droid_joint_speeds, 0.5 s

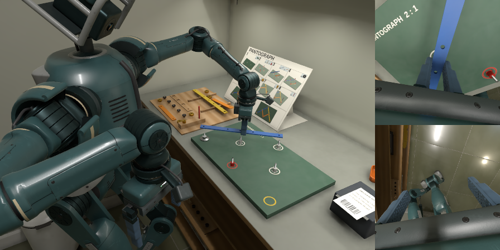R joints 129 80 -115 132 -76 96 -106, 311 -313 231, -1 0 -100, -38 -92 0, 110. L joints 100 54 -117 99 93 -70 41, 464 290 83, -1 0 -100, -4 -100 0, 21. Torso joints 393. Base. Camera 466 -663 676, -20 83 -52, 97 22 -3

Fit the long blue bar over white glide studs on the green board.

[0.00, 0.00, 0.00, 0.00, 0.00, 0.00, 0.00, 0.00, -0.05, -0.04, 0.00, -0.04, -0.01, 0.03, 0.03, 1.00, 0.000, 0.000, 0.000, 0.000]
